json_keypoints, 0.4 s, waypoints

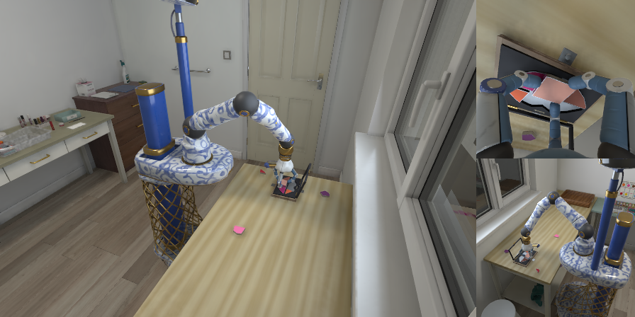R 485 124 24, 0 0 -100, 8 100 0, 46, tips 0 -32 134, 26 15 132, -27 14 132. Base. Camera 670 -980 809, -32 80 -50, 93 36 0
{"arm": {"points": [484.0, 123.7, 144.2, 481.8, 91.2, 24.0, 487.4, 157.0, 24.3], "thumb": [0.0, -32.4, 133.7], "index": [26.2, 14.8, 132.2], "middle": [-27.1, 14.2, 132.2]}, "base": [0.0, 0.0, 0.000]}

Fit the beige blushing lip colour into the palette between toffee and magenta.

{"arm": {"points": [484.4, 123.6, 136.7, 483.0, 98.5, 16.6, 487.4, 149.5, 16.8], "thumb": [0.0, -30.4, 132.9], "index": [20.7, 13.1, 129.9], "middle": [-21.7, 12.1, 129.8]}}
